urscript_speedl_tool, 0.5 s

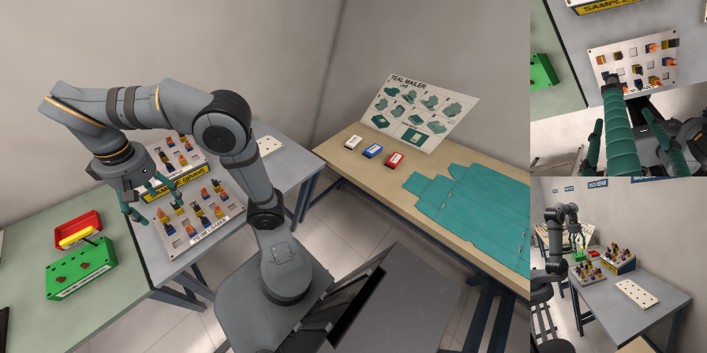R -309 447 277, -1 100 0, 34 0 94, 99. Base. Camera 653, 0 75 66, 100 0 0

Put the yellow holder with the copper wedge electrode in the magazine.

halt
